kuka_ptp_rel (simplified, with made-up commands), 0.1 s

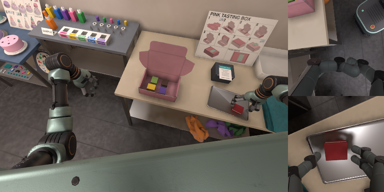R joints -8 59 74 63 -74 -63, 362 -613 49, 0 1 -100, 66 75 1, 63, tips 0 -41 146, 12 39 146, -12 40 146. L joints 23 7 90 28 -108 -27, 537 196 141, 5 -35 -94, -82 52 -23, 5, tips 0 30 138, 12 22 98, -12 -6 141. Torso joints 803. Base. Camera 119 -11 747, 49 -6 -87, -13 -99 0

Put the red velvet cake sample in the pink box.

R: PTP_REL {A1 0.59, A2 -1.01, A3 -1.08, A4 -0.89, A5 0.26, A6 -0.75}
R: GRIP(64.6)
L: GRIP(4.3)
